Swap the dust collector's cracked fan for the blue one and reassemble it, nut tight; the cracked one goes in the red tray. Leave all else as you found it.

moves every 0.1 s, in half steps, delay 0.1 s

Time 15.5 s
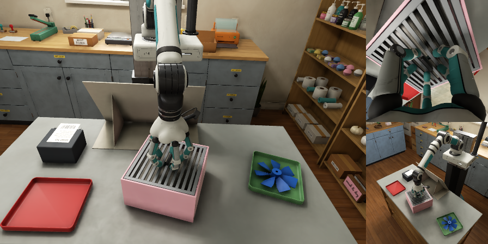C534 R496617371500600500475500403052t500466646i532490646m520527646r480527646l468490646e483501458

hold
Ri501500500
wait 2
R497498503
hold
R497496503t500503500i497501500m499498500r501498500l503501500
R497494503t500504500i496501500m498497500r502497500l504501500
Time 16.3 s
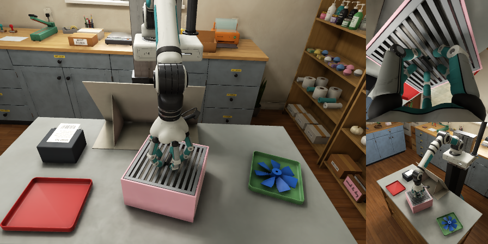C534 R496617371500600500475500403052t500466646i532490646m520527646r480527646l468490646e483502458

Rt500504500i496501500l504501500
R499496501t500504500i495501500m498497500r502497500l504501500
Rt500504500i496501500m498497500r502497500l504502500
Rt500504500i495501500m498497500r502497500l504502500
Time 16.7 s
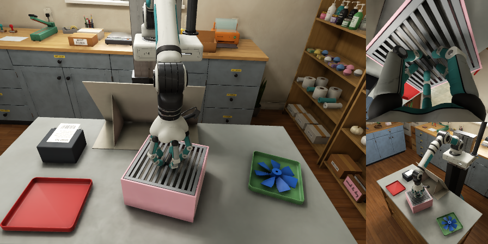C534 R496616371500600500475500403044t500470646i528491646m518525646r482525646l472491646e483501458

Rt500504500i495502500m498497500r502497500l505502500
Rt500499500i495502500m498497500r502497500l505501500
Rt500499500i495502500m498497500r502497500l505501500
Ri495502500m498497500r502497500l505501500
